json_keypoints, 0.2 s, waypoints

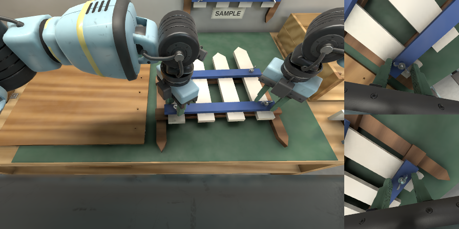R 455 -280 871, 0 0 -100, -65 -76 0, 39. L 441 -10 871, 0 0 -100, -84 -54 0, 39. Base. Head 0 60. Camera 196 0 1247, 50 0 -87, 0 -100 0
{"right": {"points": [454.5, -280.2, 990.8, 473.8, -257.2, 870.9, 435.2, -302.0, 870.7]}, "left": {"points": [441.7, -10.2, 991.1, 416.8, -26.2, 871.2, 466.1, 5.5, 871.0]}, "base": [0.0, 0.0, 0.000], "head": [0.001, 1.049]}

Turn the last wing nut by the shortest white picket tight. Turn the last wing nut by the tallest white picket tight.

{"right": {"points": [455.0, -280.0, 990.8, 462.1, -250.9, 870.9, 447.2, -308.1, 870.7]}, "left": {"points": [441.6, -9.9, 991.0, 435.3, -18.0, 871.0, 447.7, -2.4, 871.0]}, "base": [0.1, 0.0, 0.000]}
